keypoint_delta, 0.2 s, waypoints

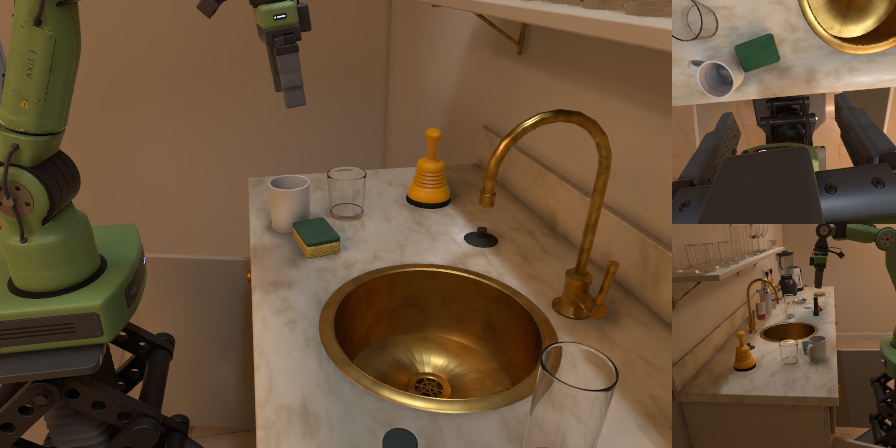R -72 166 779, 13 99 4, 24 1 -97, 94. Camera 468, 0 45 89, 100 1 0

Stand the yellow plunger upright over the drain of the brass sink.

R522525536510496505518497507
